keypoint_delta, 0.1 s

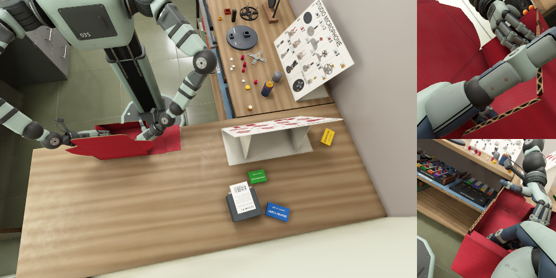R -504 917 382, 1 91 41, 100 -5 8, 60, tips 13 8 105, 18 81 107, 4 80 105, -10 95 99. L -311 941 347, -40 91 -6, 68 34 65, 42, tips 101 3 35, 18 -52 105, 3 -50 104, -15 -55 101. Base. Camera 1754, 1 93 36, 100 -2 0

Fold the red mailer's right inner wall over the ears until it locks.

R500500499504500501495501500t500501500i500500500m500498500r500500501 L500507501504502504498500498t499503503i499500500m500499501r500500500 B500500500
